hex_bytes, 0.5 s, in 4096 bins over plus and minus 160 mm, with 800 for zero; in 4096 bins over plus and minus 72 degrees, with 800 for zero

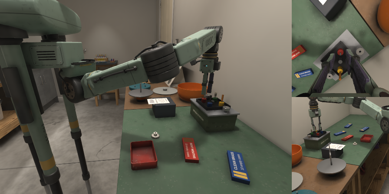R 284 220 683, 0 100 0, 62 0 78, 31. Base. Camera 382, -1 35 94, 100 2 0

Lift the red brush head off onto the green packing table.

7FF80197F800800800BE0800800800
